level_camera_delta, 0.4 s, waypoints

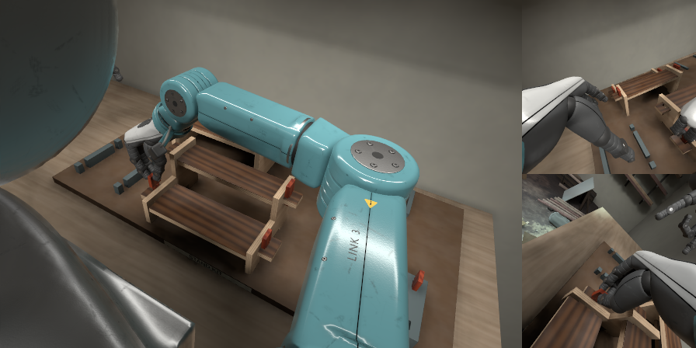R -180 430 482, 2 100 2, -87 1 49, 3, tips 15 36 124, 22 53 125, 4 54 125. L -300 310 598, 41 89 -22, -46 -1 -89, 67, tips 15 9 124, 15 -102 125, 6 -43 74. Camera 547, 5 65 76, 100 -8 0

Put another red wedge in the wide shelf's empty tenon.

R500511499501500503497t502514495i499490496m500495498 L500500500t500500500i500500500m499500500
